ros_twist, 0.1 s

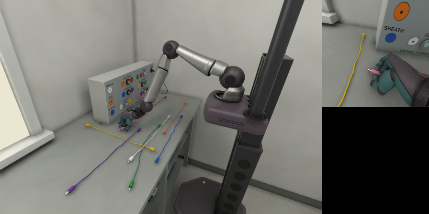R 628 152 835, 14 41 -90, 95 -30 0, 1, tips 18 36 105, 19 59 107, 7 44 63, -10 41 57, -22 41 52. Base. Camera 74 862 1455, 34 -82 -45, -92 -40 4

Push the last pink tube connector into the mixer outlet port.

twist: {linear: {x: 0.000, y: -0.046, z: 0.044}, angular: {x: 0.00, y: 0.00, z: 0.00}}
gripper: {position: 0.000}
thumb: {thumb_x: 0.000, thumb_y: 0.000, thumb_z: 0.000}
index: {index_x: 0.000, index_y: 0.000, index_z: 0.000}
middle: {middle_x: 0.000, middle_y: 0.000, middle_z: 0.000}
ring: {ring_x: -0.004, ring_y: 0.010, ring_z: -0.011}
little: {little_x: 0.000, little_y: 0.000, little_z: 0.000}
cmd_vel: {linear: {x: 0.000, y: 0.000}, angular: {z: 0.00}}
